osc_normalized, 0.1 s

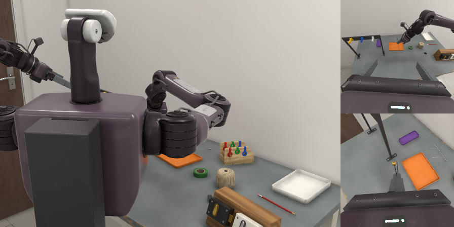R 709 -59 206, 56 19 -81, 33 -94 0, 0. L 506 232 436, 50 -67 -55, -81 -59 -2, 110. Base. Camera -828 -298 777, 94 9 -32, 10 -100 0

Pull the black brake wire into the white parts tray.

[0.000, 0.000, 0.000, 0.000, 0.000, 0.000, 1.00, 0.002, 0.000, -0.001, 0.000, 0.000, 0.000, -1.00, -0.003, -0.034, 0.007]
